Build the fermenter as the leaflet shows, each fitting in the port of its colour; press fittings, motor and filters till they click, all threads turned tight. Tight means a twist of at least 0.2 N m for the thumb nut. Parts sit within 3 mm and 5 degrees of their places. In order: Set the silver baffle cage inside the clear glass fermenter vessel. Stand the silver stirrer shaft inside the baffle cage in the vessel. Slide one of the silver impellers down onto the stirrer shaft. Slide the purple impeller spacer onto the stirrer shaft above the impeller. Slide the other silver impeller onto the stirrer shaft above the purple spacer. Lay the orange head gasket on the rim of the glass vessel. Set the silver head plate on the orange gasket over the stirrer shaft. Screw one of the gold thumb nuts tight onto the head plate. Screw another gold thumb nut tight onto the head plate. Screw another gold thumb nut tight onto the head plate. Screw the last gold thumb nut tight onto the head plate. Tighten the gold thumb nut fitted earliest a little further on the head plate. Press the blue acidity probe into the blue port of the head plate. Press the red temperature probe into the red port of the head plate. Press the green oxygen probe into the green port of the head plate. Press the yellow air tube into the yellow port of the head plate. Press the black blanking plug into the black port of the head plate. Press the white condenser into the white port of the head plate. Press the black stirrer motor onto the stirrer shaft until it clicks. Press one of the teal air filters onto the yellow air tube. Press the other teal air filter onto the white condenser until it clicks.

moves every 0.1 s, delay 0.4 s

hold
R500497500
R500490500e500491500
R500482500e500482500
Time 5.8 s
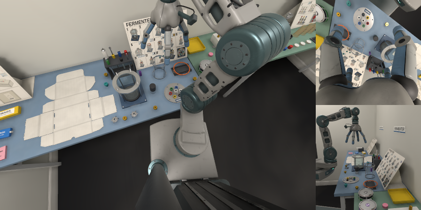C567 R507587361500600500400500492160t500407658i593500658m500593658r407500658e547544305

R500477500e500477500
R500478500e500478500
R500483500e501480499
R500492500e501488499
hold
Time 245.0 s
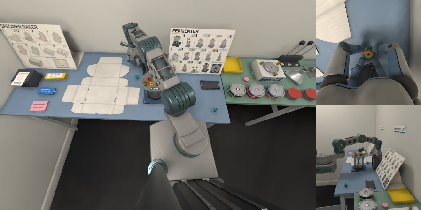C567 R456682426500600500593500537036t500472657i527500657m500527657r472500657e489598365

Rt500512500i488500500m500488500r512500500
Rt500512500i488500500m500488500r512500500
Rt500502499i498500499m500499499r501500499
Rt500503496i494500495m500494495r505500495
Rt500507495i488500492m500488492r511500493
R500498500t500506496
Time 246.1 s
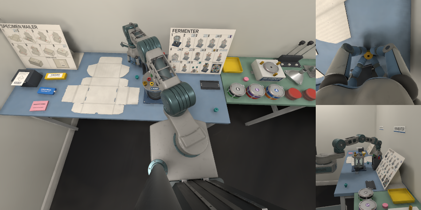C567 R455682426500600500593500537020t500480656i520500656m500520656r480500656e489599365

R498463496t500508496i485500493m500486493r514500493
R497462493t500509496i485500492m500485492
R496463490499498500500
R495464488499486500500
R495464487500472500500
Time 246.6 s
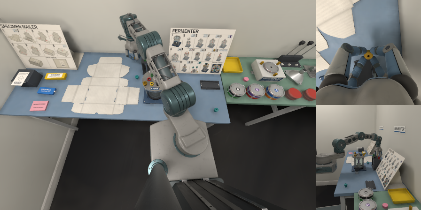C567 R455667426500600500593500537020t500480656i520500656m500520656r481500656e490591364

R497465485500457500500
R500466482500448500500
R503468479500444500500
R506470477500443500500
R508472475499442499500
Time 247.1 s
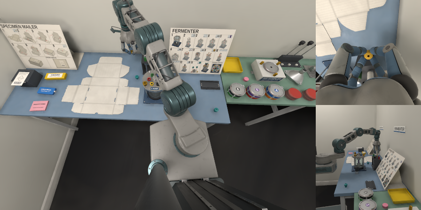C567 R453648420499600500579500561020t500481656i520500656m500519656r481500656e490580359

R510473474499442499500
R512476473499443500500
R516479472499443500500
R520484472500443500500
R522489472500442500500
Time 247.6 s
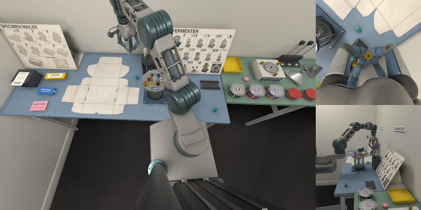C567 R455632409500600500488500599020t500481656i520500656m500519656r481500656e497566351

R525493472499442499500
R526496472499443499500
R526498472499443500500
R526498472499443500500
R525498474500443500500
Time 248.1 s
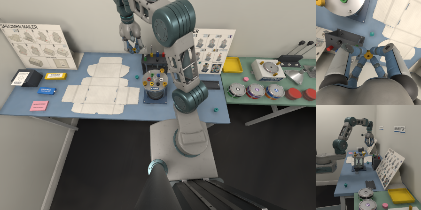C567 R465623394499600501408499539020t500481656i520500656m500519656r481500656e510554340

R523500476500442499500
R520503479500442499500
R517506482499444500500
R512511488499448500500
R507515494500453500500
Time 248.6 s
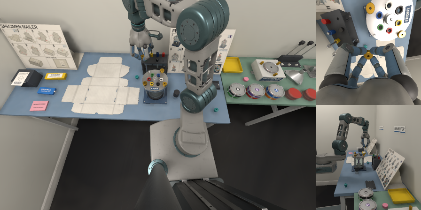C567 R479622380499600501420500440020t500481656i520500656m500519656r481500656e527547328

R502516497500465500500
R501513499500477500500
R501507500500489500500
R500502500
Rt500506498i487499494m500488495r511499495
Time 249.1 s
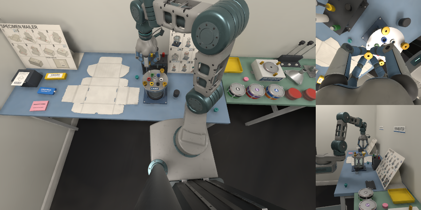C567 R485628373499600500501500400020t500481656i520500656m500519656r481500656e536546324

Rt500505498i490499495m500491495r509499496
R500500500500499500500t500505498i490499495m500491496r509499496
R500502501500494500500i490499495r509499496
R499504501500489500500i490499495r509499496
R499505500500486500500
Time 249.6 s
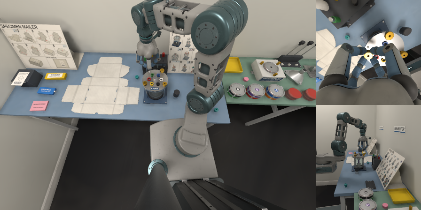C567 R486631373500600500516500401020t500480656i520500656m500520656r481500656e535546324

R500506500500486500500
R500506500500486500500t500507497i487499494m500488494r511499495
R500506500500488500500t500508497i485499493m500486493r513499494
R500505500500489500500t500507497i487499493m500487494r512499494
R501505500500493500500t500505498i490499495m500490496r509499496
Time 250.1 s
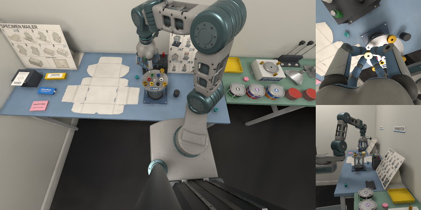C567 R485632373500600500532500405021t500480656i520500656m500520656r481500656e535546325

R501505500i490499495r509499496
R500506500i490499495r509499496
R499506500i490499495r509499496
R500506500i490499495r509499496
R500505500i490499495r509499496
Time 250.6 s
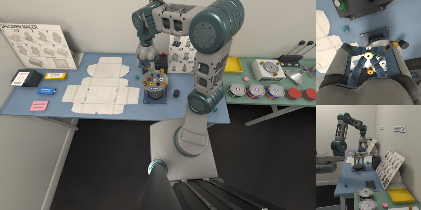C567 R485635373500600500548500413021t500480656i520500656m500520656r481500656e534547326

R500505500i490499495r509499496
R500505500i490499495r509499496
R500505500i490499495r509499496
R500503500i490499495r509499496
R500502500i489499495m501489495r509499496
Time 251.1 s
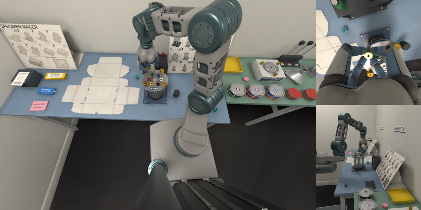C567 R485639373500600500548500412021t500480656i520500656m500520656r480500656e534547326

Rt500507497i487499494m501487494r511499495
R500500500t500508496i485499493m501485492r513499493
Ri484499492r514499493
Ri485499492r514499493
Rt500508496i485499492r514499493
Ri485498492r514498493
Ri485498492r514498493
R500500500500501500500t500507497i487498494m501488494r511498495
R500500500500511500500i487498494r511498495
R500500500500525500500i487498494m501487493r512498494
R500499500500540500500i487498493m501487493r512498494
R500499500500551500500t500508496i485498492m501485492r514498493
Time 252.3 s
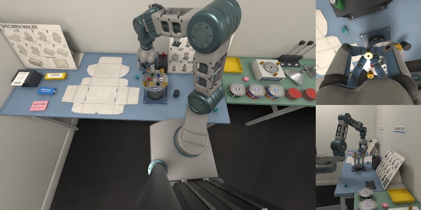C567 R485640373500600500548500412020t500481656i520500656m500519656r481500656e533547327

R500499500500556500500t500510496i482498491m501483491r516498492
R500499500500557499500t500511494i480498489m501481489r518498490
R500498500500557499500i481498489r518498490
R500498500500557500500i481498490m501481490r518498491
R501498500500557500500t500511495i481498490m501481490r518498491
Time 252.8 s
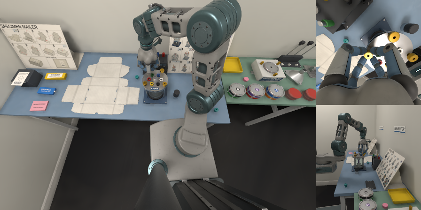C567 R485640373500600500497500400020t500480656i520500656m500519656r481500656e533547326

R501498500500558500500i481498490m501481490r518498491
R500498500500558500500i481498489m501481489r518498490
R500498499500557500500i481498490r518498490
R500498499500557500500i481498490m501481490r518498491
R500498500500557500500i481498490m501481490r518498490
